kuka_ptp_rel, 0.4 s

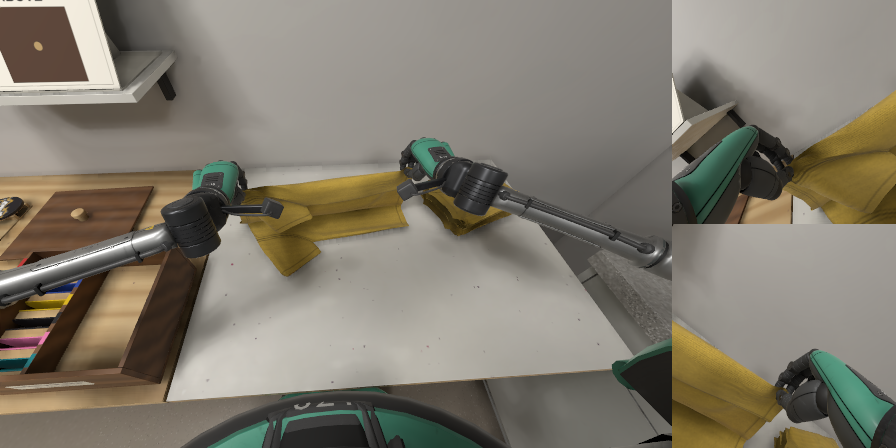R joints 39 64 -54 120 5 -47 70, 549 -212 996, 50 5 -86, 86 8 51, 0, tips 16 46 121, 22 58 125, 4 56 124, -12 52 122, -28 54 109. L joints 54 58 -74 127 -2 -73 85, 509 162 993, 49 4 -87, -87 -8 -49, 0, tips 18 -44 122, 24 -59 126, 4 -59 126, -12 -52 122, -28 -55 109. Torso joints 321. Base. Head -5 48. Camera 101 -7 1372, 63 -6 -78, -9 -100 0

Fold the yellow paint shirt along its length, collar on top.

R: PTP_REL {A1 -2.38, A2 1.28, A3 0.21, A4 1.42, A5 -2.49, A6 0.52, A7 2.12}
L: PTP_REL {A1 -1.68, A2 0.61, A3 -0.76, A4 1.31, A5 -2.27, A6 -0.57, A7 1.31}
